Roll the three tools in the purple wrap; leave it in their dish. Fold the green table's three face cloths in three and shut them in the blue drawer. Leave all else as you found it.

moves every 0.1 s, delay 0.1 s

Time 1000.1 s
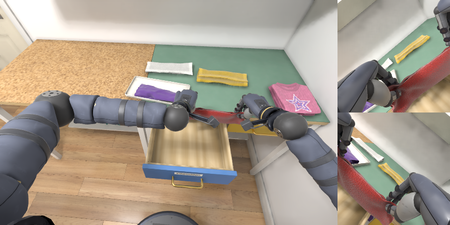C552 R567630343492593536488463592003t516529624i523547625m505547626r488547621l473549610e615614237 L520630347513593533474536410003t516466624i520447626m503448626r487453621l472451609e426585308 E505552

R471519494 L471518495499500500500
R474519496499500500500 L474519497498500500500e477503490
R478521499 L478521499498500501500e482501492
R482521501498500499500 L482522500e486504492
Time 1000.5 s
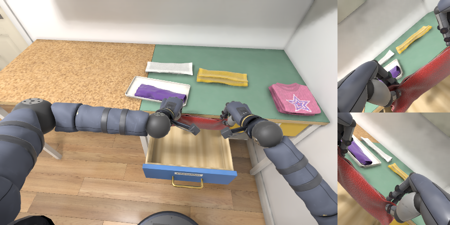C552 R555639341492594534487465593003t516529624i523547625m505547626r488547621l473549610e607621237 L509639345513594531474534410003t516466624i520447626m503448626r487453621l472451609e416587304 E505552

R484523502 L484524502499500501500e489506492
R485525503498500500500 L485525503498500501500e491507492
R489526503 L489525503498500500500e494508493
R492525503499500500500 L492525503499500500500e498508495
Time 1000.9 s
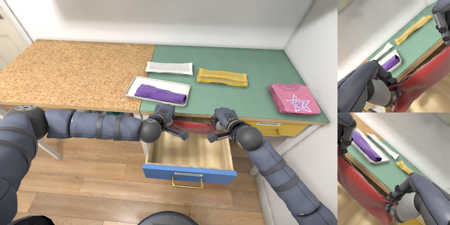C552 R549648342492595531487468594003t516529624i523547625m505547626r488547621l473549610e601625238 L503648346512595529473532409003t516466624i520447626m503448626r487453621l472451609e413589301 E505552

R496523502499500500500 L496523502499500500500
R500521502499500500500 L499521502499500500500
R500520501499500500500 L500520502
R500519501 L500519501499500501500
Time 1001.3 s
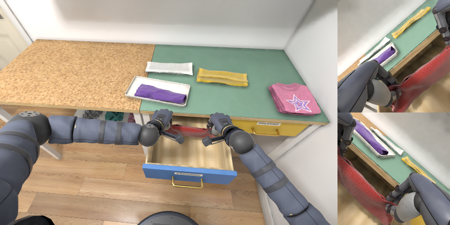C552 R548658343492595530487469594003t516529624i523547625m505547626r488547621l473549610e597627237 L502658347512595528473530408003t516466624i520447626m503448626r487453621l472451609e413593299 E505552

R500518501 L500518501
R501516501499500500500 L501516501e505505499
R501510500 L500509500
R500503500 L500503500
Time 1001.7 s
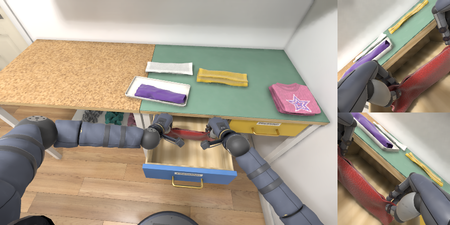C553 R548666343492596529487471595003t516529624i523547625m505547626r488547621l473549610e595628237 L502666347511596527473529408003t516466624i520447626m503448626r487453621l472451609e415597298 E505552

hold
hold
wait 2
R501499500
R501499501
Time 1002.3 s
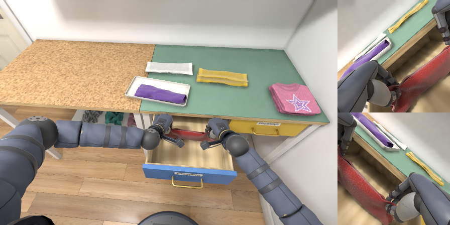C552 R548666343492596529487471595003t516529624i523547625m505547626r488547621l473549610e595628237 L502666347511596527473529408003t516466624i520447626m503448626r487453621l472451609e415597298 E505552

hold
hold
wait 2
R500505499499500499500 L500505499498500500500
R500511497498500499500 L500511497497500501500
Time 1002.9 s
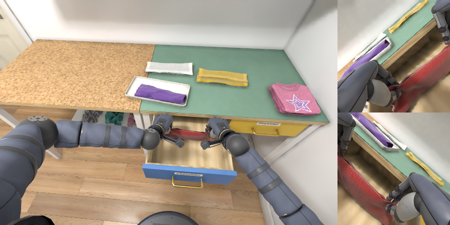C552 R548666344492596528487471595003t516529624i523547625m505547626r488547621l473549610e595628237 L502666347511596527473529408003t516466624i520447626m503448626r487453621l472451609e416597298 E505552

R500513496497500500500 L499513496497500501500
R500512496496500500500 L499512496497500501500
R499512495496500499500 L500511495497500501500
R499512493496500499500 L500512493496500501500
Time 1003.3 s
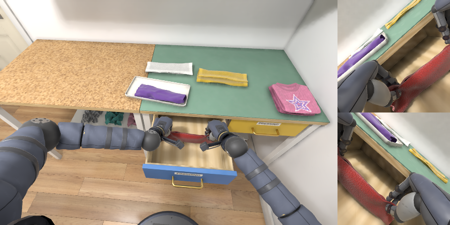C552 R548672342493597524487476596003t516529624i523547625m505547626r488547621l473549610e594628237 L502672346510597522473524407003t516466624i520447626m503449626r487453621l472451609e417599297 E505552

R499511492496500499500t501520494 L499512492496500501500
R500510492496500499500e504498500 L499510492496500501500e502500501
R500510491496500500500e504498500 L499509491496500501500
R500509491496500500500 L499508492496500501500
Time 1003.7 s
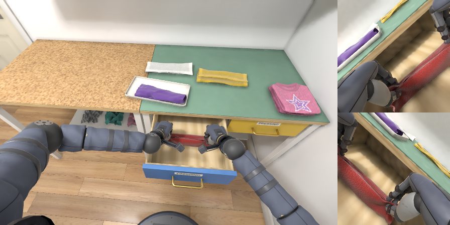C552 R548676339494598518487481597003t516529624i523547625m505547626r488547621l473549610e595628237 L502677342509598516472518406003t516466624i520447626m503449626r487453621l472451609e418600297 E505552

R499509490496500500500 L499509490496500502500
R499508489496500499500 L499508490496500502500
R499508489496500499500 L499508489496500501500
R499507490496500499500 L499507489497500501500
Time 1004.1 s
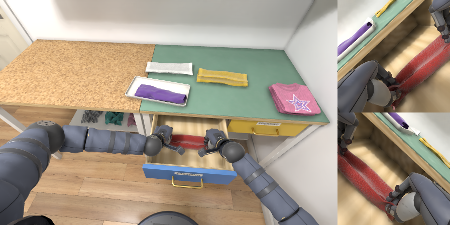C552 R548680334495599512487487598003t516529624i523547625m505547626r488547621l473549610e595628235 L501680337507599510472512405003t516466624i520448626m503449626r487453621l472451609e419601296 E505552

R499507490496500500500 L499507489497500501500
R499506489496500500500 L499506489497500501500
R500504493 L500504493
R500502497 L500502498499500500500
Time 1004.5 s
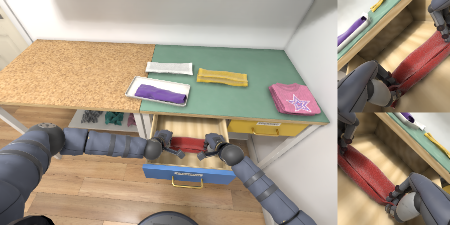C552 R547683329495600507487493599003t516529624i523547625m505547625r488547621l473549610e595629234 L501683333505600506472507404003t516466624i520448626m503449626r487453621l472451609e419602295 E505552

hold
hold
R500501499 L499500499m501507497
R500500498t500514496i498497499m499502499r499507501l499505500 L499499498t501486495i500506497m501500498r499493501l499494501
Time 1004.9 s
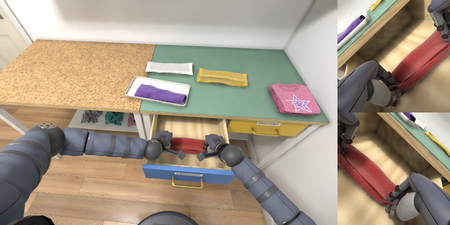C552 R547683329495600507487493599003t516529624i523547625m505547625r488547621l473549610e595629233 L501683333506600506472507404003t516466624i520448626m504449626r487453621l472451609e418602295 E505552

R500500497t499501499i499512501m499514501r499518502l498514501 L500500497t500502499i501491500m500488500r499483501l498485501
R500500497t499493500i500522501m500523500r499521501l499525500 L500500498t499512500i500483500m500484500r500476500l500479500
R500499498t499490501i499522501r500518499l500520500 L500499498t499515500i500481499m500481500r500481500
R500498499t499491501i498520499m501518499r501510499l501511499 L500498499t499512501i500486499m500484500r501489499
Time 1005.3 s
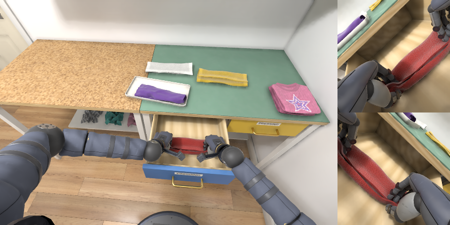C552 R547683328495600506487493599022t515526624i522562626m504564625r486566623l471568610e595629233 L501683332505600506472507404022t515472624i521435626m504436625r487433622l471433610e418602295 E505552

R500498499t500496500i499508499m500510499r501506499l501504499 L500498499499500500500t500505500i500494499m500493500l501494499
R500498499i500502499m500503500 L500498498t500501500i500499500m500499500
R500498499499500500500m500498501r500501500 L500498498e501497503
R500498498i500499500 L500498498m500501500
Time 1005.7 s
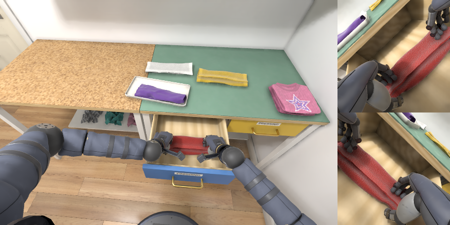C552 R547682327495600506487493599040t515520624i521575625m504576625r487574621l472575609e596628232 L501682331505600505472506404039t515480624i521426625m504425625r488426621l472426609e418602295 E505552

R499497499 L500497499499500500500
R500498499 L500498499
R500499499 L500499499
hold
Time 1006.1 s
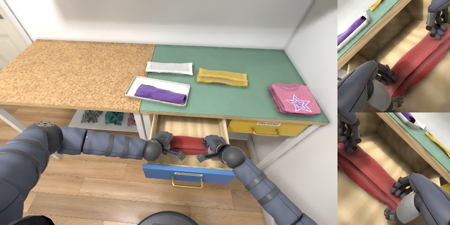C552 R547681327495600506487494599039t515520624i521574625m504574626r487574622l472575609e596628232 L501681330505600504472505404039t515480624i521426625m504426625r488426621l472425609e418601296 E505552

hold
hold
R500495500 L500495500
R500490500 L500490500
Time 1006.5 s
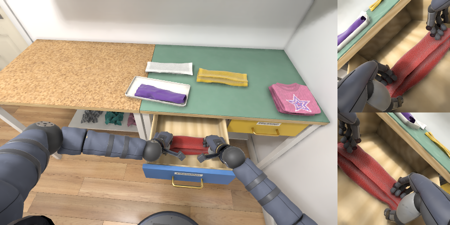C552 R547681326495600505487494599039t515520624i521574625m504574626r487574622l472575609e596628232 L501681330505600504472505404039t515480624i521426625m504426625r488426621l472425609e417600296 E505552

R500486500 L500487500
R500485500 L500485500
R500483500 L500482500
R500480501 L500480501501500500500
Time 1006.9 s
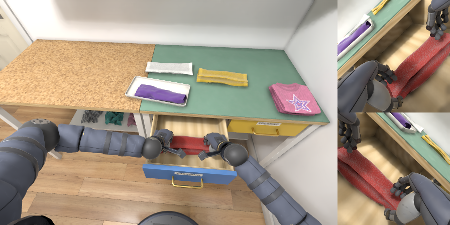C552 R547675326495600506487494599039t515520624i521574625m504574626r487574622l472575609e597628232 L501675330505600504472505404039t515480624i521426625m504426625r488426621l472425609e416599297 E505552

R500476502501499500500 L500477502502500500500e496488506
R500474503502499500500 L500474503502500500500
R501472504503500500500 L500471504502500500500
R501470505 L501470506502500499500
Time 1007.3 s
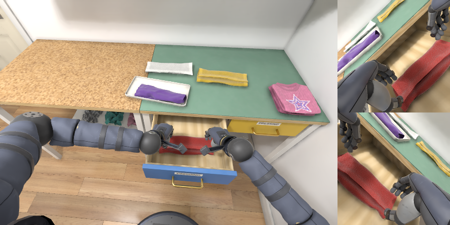C552 R547663328495600509486491599039t515520624i521574625m504574626r487574622l472575609e600626234 L500663331505600507472508404039t515480624i521426625m504426625r488426621l472425609e413593299 E505552

R501470507502500501500 L501470507503500499500e496485506
R503471508503500501500t500501500 L502471508503500499500
R507472509504500500500 L505472509503500499500
R510472510503500500500 L507472511503500499500
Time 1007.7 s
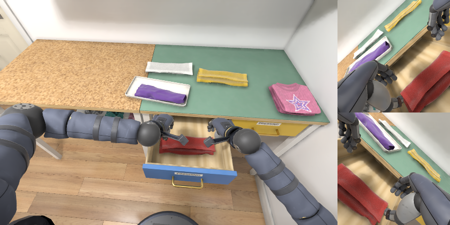C552 R549650331495599513487486598038t515520624i521574625m504574626r487574622l472575609e602624238 L502650335507599512473513405039t515480624i521426625m504426625r488426621l472425609e412587301 E505552

R513472512503500500500 L509472513503500499500
R514473513503500501500 L510474513503500499500e507487509
R509484508502500501500 L507484508
R503495503
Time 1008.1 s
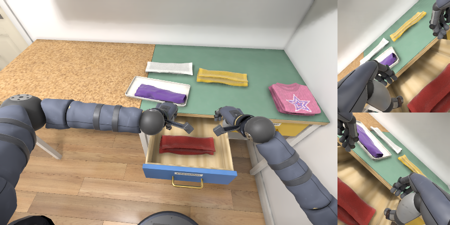C552 R554640336494598517487483598038t515521624i521574625m504574626r487574622l472575609e605621242 L505640340508598515473517405039t515480624i521426625m504426625r488426621l472425609e414583304 E505552

hold
hold
hold
hold
hold
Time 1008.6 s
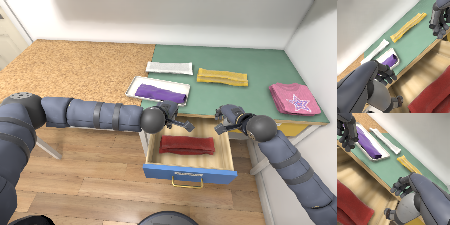C552 R554639336494598517487482598038t515521624i521574625m504574626r487574622l472575609e606621242 L505639340508598515473517405039t515480624i521426625m504426625r488426621l472425609e414582305 E505552

R500501499
hold
hold
hold
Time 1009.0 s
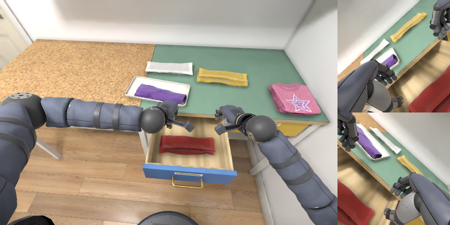C552 R554640336494598517487482598038t515521624i521574625m504574626r487574622l472575609e606621242 L505640340508598515473517405039t515480624i521426625m504426625r488426621l472425609e414582305 E505552

R513492509t500497500i500503500m500503499r500503500l500503500 L514492508t500506500i500494500m500494500r500494500l500494500
R527484518 L528484517
R533483523m500502500 L534482523l500495500
R531487523500500500500l500501500 L533486523
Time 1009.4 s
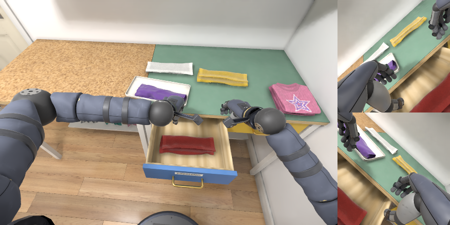C552 R561635341494598517487482598043t515518624i521576625m504576625r487576622l473578609e609618244 L513635345508598515473517405049t515485624i521421625m504421625r488421621l472419609e420581307 E505552

R528491523 L530491524e531493510
R526495524 L527496525501500500500e531494508
R526498525 L527498527e531496506
R526500526501500500500 L527500528e531499504
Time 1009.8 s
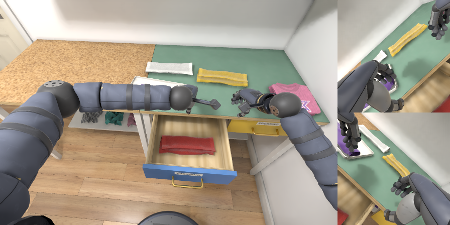C552 R573632352494598517487483598044t515518624i521577625m504576625r487577622l473579609e613613250 L526632356508598515472517405050t515486624i521421625m504420625r488420621l472418609e434579312 E505552

R526502527 L527501530e531499502
R525502527 L526502531501500499500e533499501
R523503528501500500500 L524503532e534499499
R522505529 L522505534502500500500e537500497
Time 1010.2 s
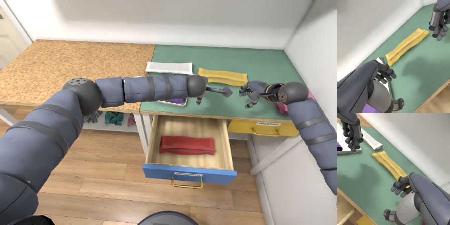C552 R586633366494598517487482597044t515518624i521577625m504576625r487577622l473579609e612608258 L539633371508598516472517405050t515486624i521421625m504420625r488420621l472418609e452578313 E505552

R521508530 L522508536e541501494
R519509528501501500500 L520510534e544502491
R512505517 L512506521e529501493
R504501505 L504502507501500499500
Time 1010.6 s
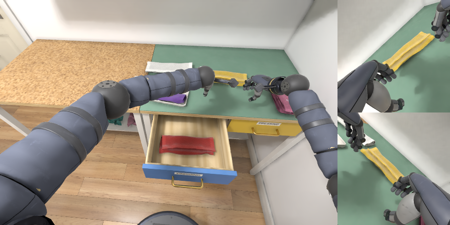C553 R593637376493598518487481597044t515518624i521577625m504576625r487577622l473579609e609606266 L546636384508598516472518406050t515486624i521421625m504420625r488420621l472418609e468578310 E505552

hold
hold
hold
hold
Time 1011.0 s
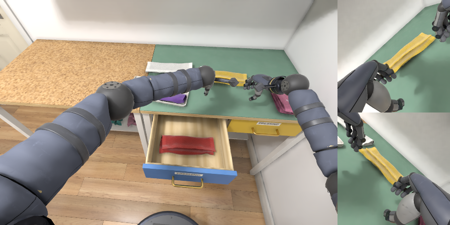C552 R593636377494598518487481597044t515518624i521577625m504576625r487577622l473579609e609606266 L547636385509598517472519406050t515486624i521421625m504420625r488420621l472418609e469578310 E505552

hold
L499500501
hold
L500500500
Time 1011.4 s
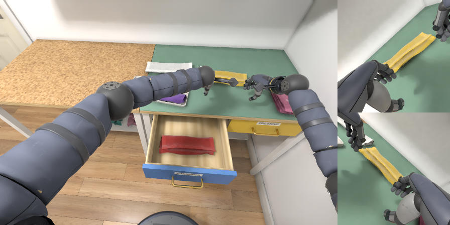C552 R593636377494598519487481597044t515518624i521577625m504576625r487577622l473579609e609606266 L546636385509598517473519406050t515486624i521421625m504420625r488420621l472418609e469578310 E505552

hold
hold
B504500500
B516500500
B531500500
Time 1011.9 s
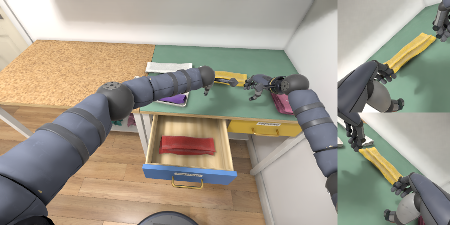C552 R593636377494598519487481597044t515518624i521577625m504576625r487577622l473579609e609606266 L547636385509598517472519406050t515486624i521421625m504420625r488420621l472418609e469578310 E505552

B543500499
B549500499
B548500499
B540500500
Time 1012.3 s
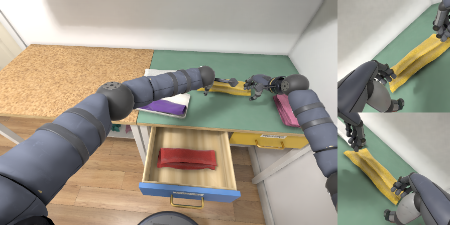C553 R593637376494598518487481597044t515518624i521577625m504576625r487577622l473579609e609606263 L547637385509598517472519406050t515486624i521421625m504420625r488420621l472418609e468578307 E505552

B527500500
hold
hold
hold
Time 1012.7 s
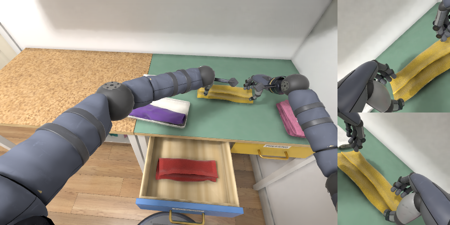C553 R593637376494598518487481597044t515518624i521577625m504576625r487577622l473579609e609606265 L547637384509598517472518406050t515486624i521421625m504420625r488420621l472418609e469578309 E505552

hold
hold
hold
hold
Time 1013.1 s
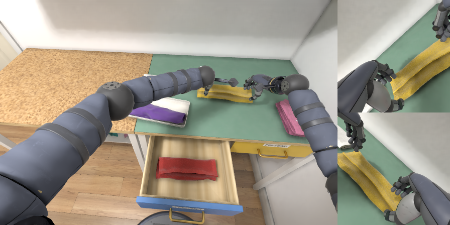C553 R593637376494598518487481597044t515518624i521577625m504576625r487577622l473579609e609606266 L547637385509598517472519406050t515486624i521421625m504420625r488420621l472418609e469578310 E505552

hold
R500505502501500500500t500497500i500502500m500502500r500502500l500502500 L500505502t500501500i500499500m500499500r500499500l500499500
R500512507 L500512506501500500500
R500515508501500500500t500498500 L501514507
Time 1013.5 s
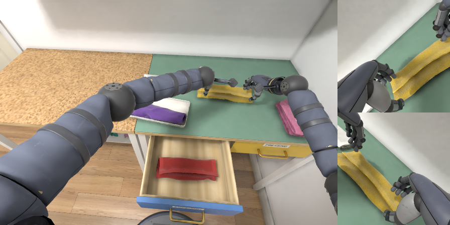C552 R593639378493598519487480597047t515516624i521578625m504578625r487578622l473580609e608606267 L547639386509598518472520406051t515486624i521420625m504420625r487420621l472417609e471579309 E505552

R501512506502500500500 L501513506501500500500
R500511503 L500510503
R499509501 L500509501
R499508501501500500500 L500509500
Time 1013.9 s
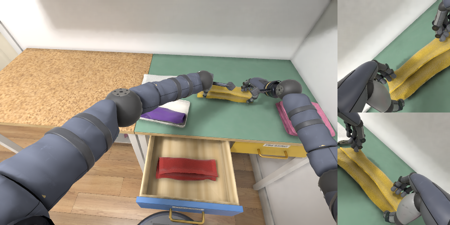C552 R593644380493598521487478597048t515515624i521578625m504578625r487578622l473580609e606608268 L547644388509598519472520406052t515487624i521420625m504420625r487419621l472417609e474582307 E505552

R500508500 L500508500
R500508500 L500507500
R500507500 L500506500
R500506500 L500506500
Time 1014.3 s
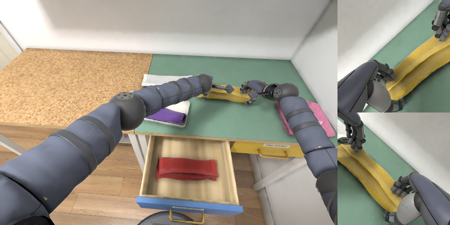C552 R593647380493597522487478597048t515515624i521578625m504578625r487578622l473580609e605609267 L547647388509598519472520406052t515487624i521420625m504420625r487419621l472417609e476583306 E505552

R500504500 L500505500
R500503499
hold
L500501500
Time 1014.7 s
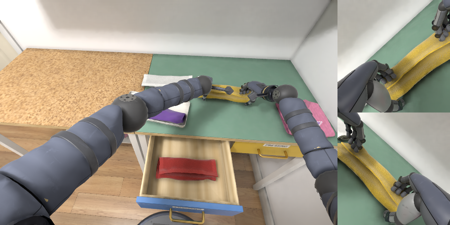C552 R593648380493597522487478597047t515516624i521578625m504578625r487578622l473580609e605609267 L547648388509598519472520406052t515486624i521420625m504419625r487419621l472417609e477584305 E505552

hold
Rt500504500i500496500m500496500r500496500l500496500 L500501500501500499500t500496500i500504500m500504500r500504500l500504500
R500501500501500500500t500505500i500495500m500495500r500495500l500495500 Lt500495500i500505500m500505500r500505500l500505500
R500501500503500500500m500495500r500495500l500495500 L499501500502500500500i500505500m500505500l500505500
R500501500503500500500t500504500i500496500m500495500r500495500l500495500 L499501500503500500500t500496500i500505500m500505500r500504500l500505500
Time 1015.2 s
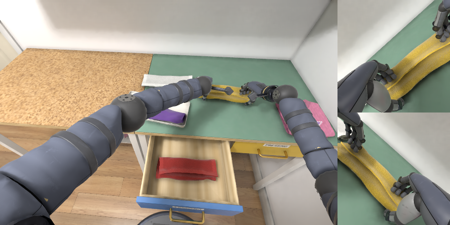C552 R593648380493597523487477596040t515519624i521575625m504575625r487575622l473576609e605609266 L547648388510598520473522406045t515483624i521424625m504423625r488423621l472421609e476584306 E505552

R500501500503500500500t500504500i500496500m500495500r500495500l500495500 L500501500503500499500t500496500i500505500m500505500r500504500l500505500
R500501500504500500500i500496500m500495500r500495500l500495500 L500501500503500499500t500496500i500505500m500505500r500504500l500505500
R500501500505500501500t500504500i500496500m500495500r500495500l500495500 L500501500503500499500t500496500i500505500m500505500r500504500l500505500
R501501500505500501500t500504500i500496500m500495500r500495500l500495500 L500501500504500499500t500496500i500505500m500505500r500504500l500505500
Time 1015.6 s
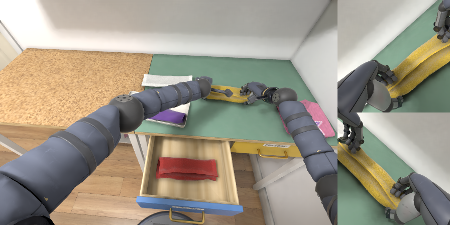C552 R593648380493596528487471595031t515523624i521570625m504569626r487568622l473570609e606611264 L547648388510597524473526407035t515479624i521430625m504429625r488428621l472428609e474585306 E505552

R501501500505500501500t500504500i500496500m500494500r500495500l500495500 L500501500504500498500t500496500i500505500m500505500r500504500l500505500
R500501499506500501500t500504500i500496500m500494499r500495500l500495500 L499501500505500498500t500496500i500505500m500505500r500504500l500505500
R500502499507500501500t500504500i500496500m500494499r500495500l500495500 L499501500506500499500t500496500i500505500m500505500r500504500l500505500
R500502500505500500500t500504500i500496500m500495500r500494500l500495500 L499502500506500498500t500496500i500506500m500505500r500504500l500505500
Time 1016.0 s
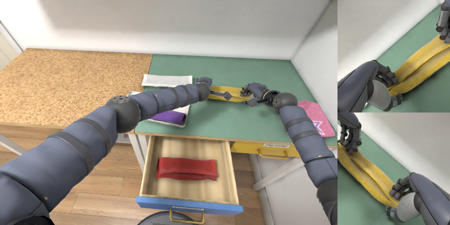C552 R593648380491593536488463592021t515528624i521565625m504562625r487562622l473564609e606613261 L547648388513594531473533409024t515474624i521436626m504435625r488433621l472434609e471587306 E505552

R500501500t500504500i500496500m500496500r500494500l500495500 L500502500506500498500t500496500i500506500m500506500r500504500l500505500
R500501501501500500500t499504500i500496500m500495500r500494500l500495500 L500501500504500499500t500496500i500506500m500506500r500504500l500505500
Rt499504500i500496500m500494499r500494500l500495500 Lt500496500i500507499m500506499r500504500l500505500
Rt499505500i500495500m500494500r500494499l500495500 Lt500495500i500507499m500507499r500504500l500505500e499505498
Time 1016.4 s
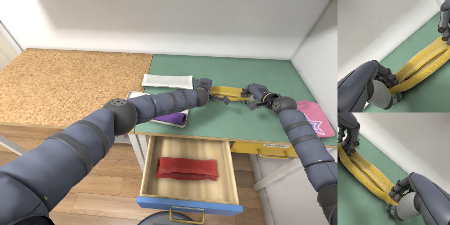C552 R593648380491592539488460591012t516532624i521560625m504558626r487555622l473557609e606613260 L547648388515592537474540412014t515471624i521442626m504441626r488439621l472441609e469588306 E505552

Rt499505500i500495500m500494499r500493499l500495500 Lt500495500i500507499m500507499r500504500l500505500
Rt499507500i500495500m500493499l500495500 Lt500493499i500507499m500506499r500504500l500505500
Rt499508500i500494500m500493499l500496500 Lt499498499i500507499m500507499r500504500l500506500
Rt499504499i500493500m500492499 Lt499496499i499503499m500503499r500505500
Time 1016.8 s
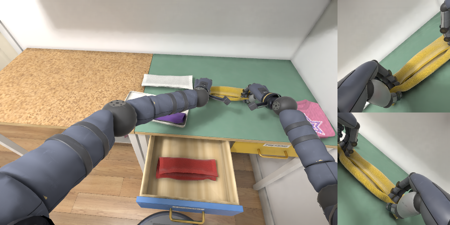C552 R593648380491592539488460591007t516533626i521556626m504554627r487549622l473551609e606613260 L547648388515592537474540412010t516470625i522445627m504445627r488444621l472447609e469589306 E505552

Ri500492498m500497498 Lt500487497i499507497m501505497r500509500
Rt500512497i499495498m500495497r501498500 Lt501479494i499510496m501507496
Rt501520494i499494497m500493496 Lt502474491i499512495m501508496
Rt502528491i499491496m501491496 Lt502474491
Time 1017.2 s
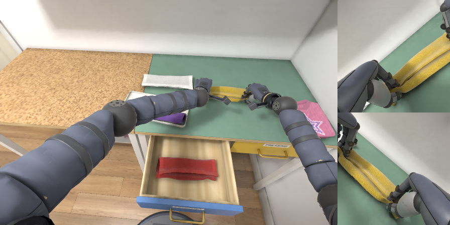C552 R593648380491591539488460591003t515533626i521550625m504553627r487548622l473549609e606613260 L547648388515592537474540412006t516469625i521449626m504446626r487451622l472451609e469589306 E505552

Rt502529490i499489496m501491496
Lm500508497
Rm500491496 Li498512495
Ri498488495
Rt502528490 Lt502474491i499513495m501508496
